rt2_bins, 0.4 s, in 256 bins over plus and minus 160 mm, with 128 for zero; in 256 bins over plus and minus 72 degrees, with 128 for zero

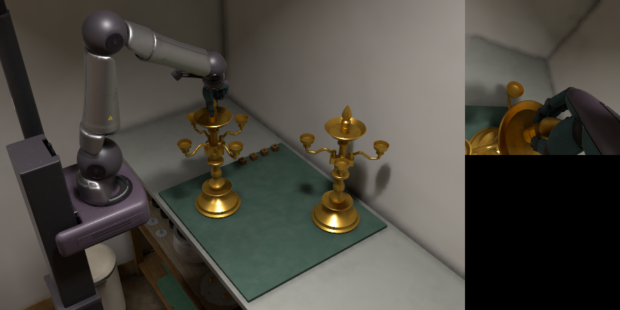R 463 117 399, 0 0 -100, 54 84 0, 17, tips 14 28 124, 25 59 125, 5 61 125, -10 43 56, -22 42 51. Base. Camera -223 -1135 1258, 42 69 -59, 84 -53 -3

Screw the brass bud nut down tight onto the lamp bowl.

0 129 128 128 129 127 108 249 128 128 128 128 128 128 128 128 128 128 128 128 128 128 128 128 128 128
